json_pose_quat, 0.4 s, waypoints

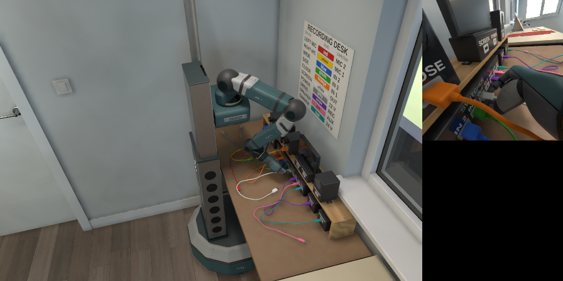R 303 -186 46, 75 2 -66, 0 -100 -2, 9, tips 13 31 123, 16 65 126, 6 45 62. Base. Camera -246 -1338 1219, 11 79 -60, 97 -21 -9
{"arm": {"position": [0.303, -0.186, 0.046], "rotation": [0.011, -0.912, 0.003, -0.411], "gripper": 0.009, "thumb": [0.013, 0.031, 0.123], "index": [0.016, 0.065, 0.126], "middle": [0.006, 0.045, 0.062]}, "base": [0.000, 0.000, 0.000]}

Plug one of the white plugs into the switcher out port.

{"arm": {"position": [0.282, -0.206, 0.059], "rotation": [-0.009, -0.910, 0.047, -0.411], "gripper": 0.015, "thumb": [0.015, 0.026, 0.125], "index": [0.016, 0.067, 0.126], "middle": [0.006, 0.045, 0.069]}}
